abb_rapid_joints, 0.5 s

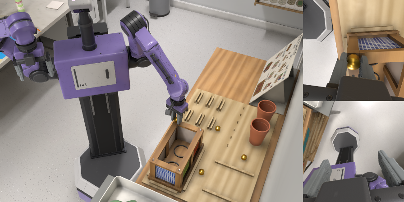R joints 170 28 50 76 41 -159 107, 374 -201 600, 0 0 -100, 0 -100 0, 94. L joints 161 -13 -27 137 46 -41 86, 334 354 170, 0 1 -100, 79 61 0, 26. Torso joints 761. Base. Camera 1416 24 1454, -68 13 -72, 20 98 -1
T_ROB_R: MoveAbsJ [169.6,28.1,50.5,75.5,40.8,-159.2,107.1], vmax, fine, tool0;
T_ROB_R: g_MoveTo 94.0;
T_ROB_L: MoveAbsJ [160.6,-13.2,-26.6,137.3,45.8,-41.4,86.2], vmax, fine, tool0;
T_ROB_L: g_MoveTo 26.2;
Set_torso [760.6];
Set_base [0.0,0.0,0.0];

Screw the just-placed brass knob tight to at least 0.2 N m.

T_ROB_R: MoveAbsJ [169.8,28.1,50.4,75.6,40.9,-159.3,107.1], vmax, fine, tool0;
T_ROB_L: MoveAbsJ [167.6,1.6,-22.5,137.6,15.8,-35.2,31.9], vmax, fine, tool0;
T_ROB_L: g_MoveTo 0.0;
